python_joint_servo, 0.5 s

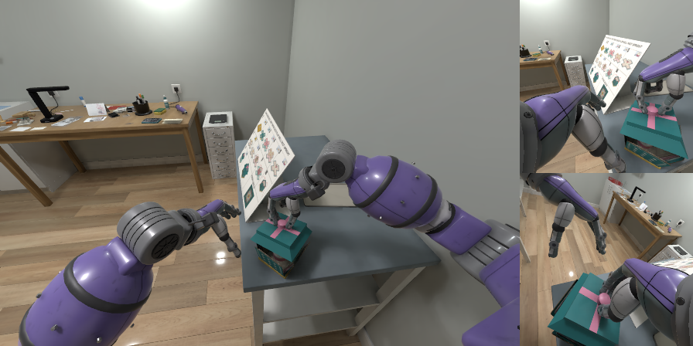R joints 59 55 -31 117 69 -78 13, 455 -194 138, -19 6 -98, 84 53 -13, 17, tips 14 29 124, 24 62 125, 6 61 125, -10 43 56. L joints 61 21 -46 117 34 -75 59, 465 -72 147, -12 -52 -85, -98 22 0, 96, tips 15 12 123, 21 -105 124, 4 -106 126, -13 -107 122. Torso joints 426. Base. Camera 170 -29 543, 76 -27 -60, -34 -94 0
right.servo_j([1.022, 0.959, -0.532, 2.043, 1.200, -1.361, 0.225])
right.gripper.move(0.017)
right.move_thumb(0.014, 0.029, 0.124)
right.move_index(0.024, 0.062, 0.125)
right.move_middle(0.006, 0.061, 0.125)
right.move_ring(-0.010, 0.043, 0.056)
left.servo_j([1.058, 0.361, -0.803, 2.048, 0.593, -1.307, 1.032])
left.gripper.move(0.096)
left.move_thumb(0.015, 0.012, 0.123)
left.move_index(0.021, -0.105, 0.124)
left.move_middle(0.004, -0.106, 0.126)
left.move_ring(-0.013, -0.107, 0.122)
torso.move(0.426)
base.move(0.000, 0.000, 0.000)

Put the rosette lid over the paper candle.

right.servo_j([0.977, 0.997, -0.516, 2.128, 1.196, -1.351, 0.279])
right.gripper.move(0.002)
right.move_thumb(0.018, 0.057, 0.113)
right.move_index(0.021, 0.045, 0.119)
right.move_middle(0.006, 0.049, 0.120)
left.move_index(0.021, -0.105, 0.125)
left.move_middle(0.004, -0.106, 0.125)
left.move_ring(-0.013, -0.106, 0.122)
